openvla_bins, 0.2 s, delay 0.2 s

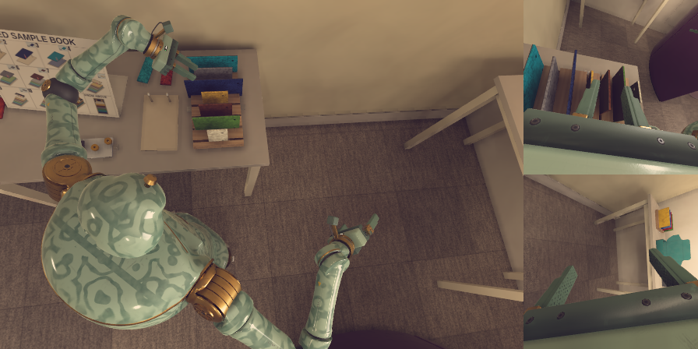R 315 159 924, 60 -37 71, 59 -40 -70, 110. L -228 -339 941, 73 32 60, -5 90 -42, 34. Base. Camera 1102, 10 -26 -96

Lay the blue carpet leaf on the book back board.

128 128 128 128 128 128 255 124 119 159 141 129 116 79 128 128 128
